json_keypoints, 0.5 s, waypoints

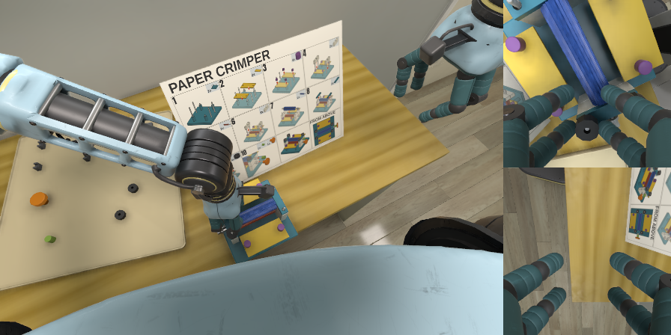R 323 -343 305, 0 0 -100, 97 24 0, 40, tips 19 -28 131, 19 28 131, -19 28 131, -19 -28 132. L 271 -6 98, -2 -8 -100, -97 26 0, 22, tips 19 20 131, 19 -19 131, -19 -18 131, -19 18 130. Base. Head -13 63. Camera 114 -16 603, 44 -10 -89, -22 -98 0
{"right": {"points": [323.0, -342.5, 425.1, 293.8, -350.0, 305.1, 351.8, -335.6, 305.0], "thumb": [18.6, -28.2, 131.1], "index": [18.6, 27.8, 131.1], "middle": [-18.6, 27.8, 131.4], "ring": [-18.6, -28.4, 131.6]}, "left": {"points": [274.4, 3.3, 217.2, 251.0, -0.4, 97.7, 291.9, -11.2, 97.5], "thumb": [18.9, 19.6, 131.0], "index": [18.6, -18.9, 131.1], "middle": [-18.6, -17.6, 130.6], "ring": [-18.6, 17.8, 130.3]}, "base": [0.0, 0.0, 0.000], "head": [-0.221, 1.101]}

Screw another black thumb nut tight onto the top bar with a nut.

{"right": {"points": [323.0, -342.3, 425.1, 293.9, -349.8, 305.2, 351.7, -335.4, 305.1], "index": [18.6, 27.9, 131.0], "middle": [-18.6, 27.9, 131.3], "ring": [-18.6, -28.5, 131.6]}, "left": {"points": [280.4, 5.9, 219.0, 266.3, -15.8, 99.3, 306.2, 12.0, 99.5], "thumb": [18.9, 22.3, 131.5], "index": [18.6, -22.6, 131.1], "middle": [-18.6, -20.6, 129.4], "ring": [-18.6, 19.3, 129.4]}, "base": [0.1, -0.1, 0.000]}
